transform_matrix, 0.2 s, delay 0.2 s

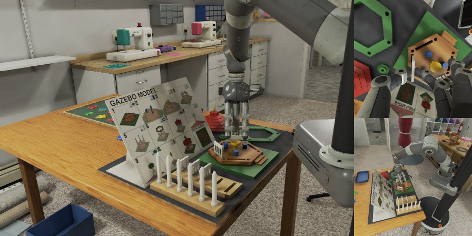R 511 253 110, -6 1 -100, -99 15 6, 2, tips 0 -14 175, 30 95 177, 0 12 178, -30 94 177. Base. Camera -574 468 527, 94 1 -33, -1 -100 -4
matrix: -0.147 -0.988 -0.057 0.511 -0.989 0.147 0.005 0.253 0.003 0.057 -0.998 0.110; gripper: 0.002; thumb: 0.000 -0.014 0.175; index: 0.030 0.095 0.177; middle: 0.000 0.012 0.178; ring: -0.030 0.094 0.177
base: 0.000 0.000 0.000

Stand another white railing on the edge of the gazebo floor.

matrix: -0.165 -0.986 -0.007 0.510 -0.986 0.165 0.002 0.253 0.000 0.008 -1.000 0.098; gripper: 0.000; thumb: 0.000 -0.008 0.173; middle: 0.000 0.001 0.173
